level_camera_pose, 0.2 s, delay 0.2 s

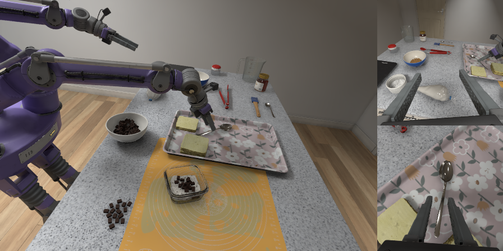R 136 480 710, 43 86 27, 53 0 -85, 32. L -222 278 998, 92 38 3, 8 -12 -99, 80. Camera 523, 6 57 82, 99 -10 0
R534620427543586527553500415032 L445569500592538503508488401080

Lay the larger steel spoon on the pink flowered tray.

R523603425543586527553500415032
